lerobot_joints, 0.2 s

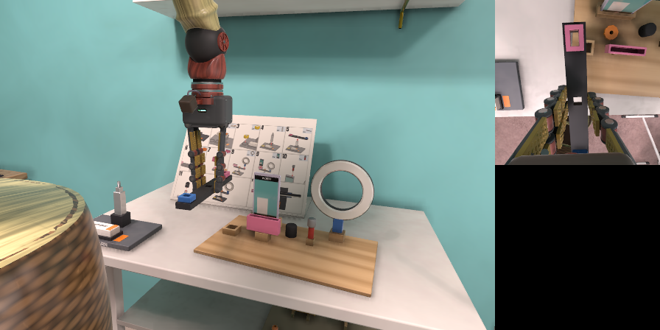R joints 15 6 38 105 -1 30 -14, 478 -124 952, 1 -2 -100, 0 -100 2, 29. Torso joints 279. Camera -148 -388 1142, 94 27 -22, 28 -96 3
{"j1.pos": 15.2, "j2.pos": 6.2, "j3.pos": 37.6, "j4.pos": 105.3, "j5.pos": -1.4, "j6.pos": 29.9, "j7.pos": -13.7, "grip.pos": 22, "t1.pos": 279.1}

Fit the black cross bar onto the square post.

{"j1.pos": 12.2, "j2.pos": 5.6, "j3.pos": 37.3, "j4.pos": 105.8, "j5.pos": -0.8, "j6.pos": 30.6, "j7.pos": -21.3, "grip.pos": 13, "t1.pos": 279.1}
